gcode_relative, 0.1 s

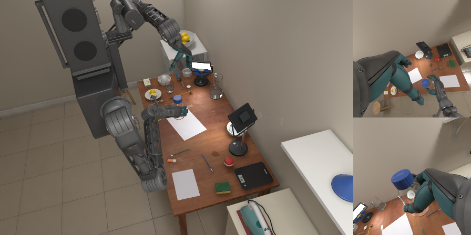R 381 47 1299, 46 67 -58, 82 -57 0, 60, tips 15 10 124, 21 83 125, 4 86 125, -13 84 122. L 402 21 1585, -31 -3 -95, -93 -21 31, 96, tips 15 12 123, 21 -106 124, 4 -106 125, -13 -107 122. Base. Camera 21 -1030 2388, 21 66 -72, 93 -37 -7

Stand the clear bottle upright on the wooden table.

T1 G91 G1 X0.0 Y0.0 Z0.0 A0.0 B0.0 C0.0 S45.4
M100 (base) 3.6 27.6 2.0
